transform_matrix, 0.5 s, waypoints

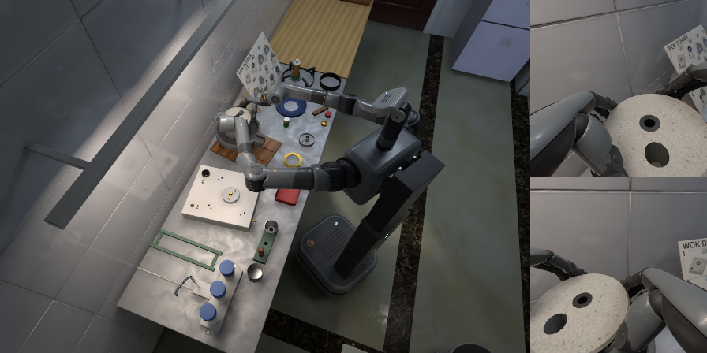R 737 187 1027, 1 61 -79, 100 1 3, 96, tips 13 -16 120, 29 107 123, 6 95 125, -17 96 121. L 732 296 1034, 10 -38 -92, -99 -12 -6, 96, tips 14 24 116, 30 -114 120, 6 -107 125, -18 -102 121. Base. Camera -274 814 2293, 42 -32 -85, -60 -80 0
right matrix: -0.026 1.000 0.015 0.737 0.792 0.012 0.610 0.187 0.610 0.028 -0.792 1.027; gripper: 0.096; thumb: 0.013 -0.016 0.120; index: 0.029 0.107 0.123; middle: 0.006 0.095 0.125; ring: -0.017 0.096 0.121
left matrix: 0.085 -0.991 0.100 0.732 -0.915 -0.117 -0.385 0.296 0.393 -0.059 -0.917 1.034; gripper: 0.096; thumb: 0.014 0.024 0.116; index: 0.030 -0.114 0.120; middle: 0.006 -0.107 0.125; ring: -0.018 -0.102 0.121
base: 0.000 0.000 0.000

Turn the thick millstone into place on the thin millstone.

right matrix: 0.068 0.993 0.099 0.727 0.788 -0.115 0.605 0.198 0.612 0.037 -0.790 1.026; gripper: 0.085; thumb: 0.017 -0.003 0.123; index: 0.028 0.095 0.127
left matrix: -0.059 -0.998 0.028 0.734 -0.918 0.043 -0.395 0.286 0.393 -0.049 -0.918 1.028; thumb: 0.016 0.024 0.116; index: 0.029 -0.103 0.124; middle: 0.006 -0.107 0.124
